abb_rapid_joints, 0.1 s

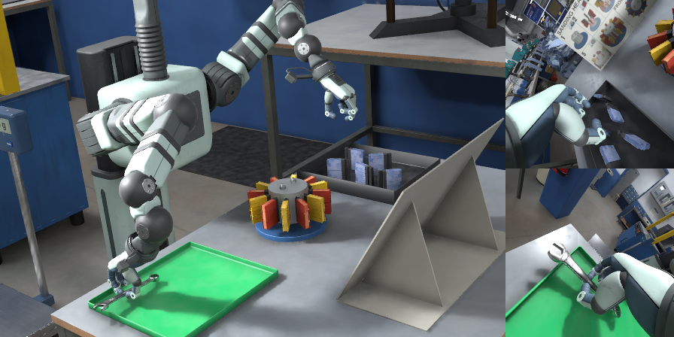R joints 110 1 -64 85 -67 -58 -172, 362 -458 16, 1 -7 -100, -100 3 -1, 2, tips 14 28 90, 15 48 91, 6 37 54, -8 34 48. L joints 157 53 48 129 65 -4 -22, 446 244 180, 0 1 -100, -100 3 0, 15, tips 14 -20 91, 14 -59 92, 5 -36 62, -8 -34 55. Torso joints 597. Base. Camera 1416 -1276 784, -60 71 -37, 79 61 -9
T_ROB_R: MoveAbsJ [109.5,0.9,-63.9,84.6,-66.5,-58.0,-172.0], vmax, fine, tool0;
T_ROB_R: g_MoveTo 2.2;
T_ROB_R: Set_thumb [14.2,27.6,89.6];
T_ROB_R: Set_index [15.5,48.1,91.0];
T_ROB_R: Set_middle [5.8,36.7,53.6];
T_ROB_R: Set_ring [-8.1,33.9,48.4];
T_ROB_L: MoveAbsJ [157.1,52.8,48.1,128.5,65.2,-3.6,-22.0], vmax, fine, tool0;
T_ROB_L: g_MoveTo 14.9;
T_ROB_L: Set_thumb [14.1,-20.2,90.8];
T_ROB_L: Set_index [13.9,-58.9,92.0];
T_ROB_L: Set_middle [4.7,-36.3,62.3];
T_ROB_L: Set_ring [-8.1,-33.6,55.4];
Set_torso [596.9];
Set_base [0.0,0.0,0.0];

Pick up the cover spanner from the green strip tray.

T_ROB_R: MoveAbsJ [110.2,0.9,-64.2,84.7,-66.9,-58.6,-171.9], vmax, fine, tool0;
T_ROB_R: g_MoveTo 0.0;
T_ROB_R: Set_thumb [15.6,37.8,84.8];
T_ROB_R: Set_index [17.4,38.4,85.7];
T_ROB_R: Set_middle [5.8,37.5,53.3];
T_ROB_R: Set_ring [-8.1,34.7,47.9];
T_ROB_L: g_MoveTo 15.1;
T_ROB_L: Set_thumb [14.0,-20.3,90.4];
T_ROB_L: Set_index [13.8,-58.5,91.9];
T_ROB_L: Set_middle [5.2,-36.4,62.1];
T_ROB_L: Set_ring [-8.2,-33.9,54.7];
Set_base [0.1,0.0,0.0];
